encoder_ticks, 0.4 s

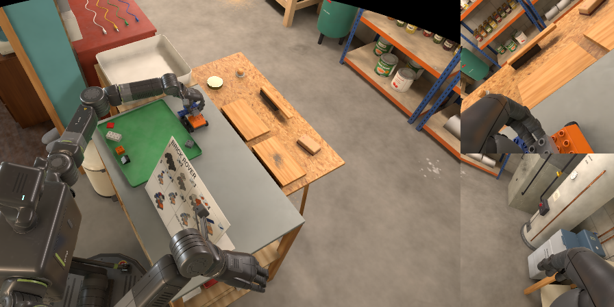R joints 129 21 -81 51 -97 94 -151, 604 -172 446, 0 0 -100, 100 0 0, 96, tips 15 -12 123, 21 106 124, 4 106 125, -13 107 122, -28 104 102. L joints 89 85 -82 69 78 -57 18, 469 686 97, 0 -1 -100, -86 -50 1, 25, tips 15 -26 124, 21 -66 125, 3 -65 125, -10 -43 56, -22 -41 51. Torso joints 247. Base. Camera 531 -422 1298, 6 58 -81, 100 -3 6
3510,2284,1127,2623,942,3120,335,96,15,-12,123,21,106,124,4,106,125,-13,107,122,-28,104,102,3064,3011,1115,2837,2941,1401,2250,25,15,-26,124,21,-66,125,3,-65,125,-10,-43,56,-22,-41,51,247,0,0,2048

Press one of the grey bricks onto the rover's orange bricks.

3510,2282,1127,2621,942,3120,334,96,15,-12,123,21,106,124,4,106,125,-13,107,122,-28,104,102,3055,3010,1110,2832,2952,1417,2235,10,19,-68,104,20,-44,116,5,-45,116,-10,-44,55,-21,-41,51,247,0,0,2048
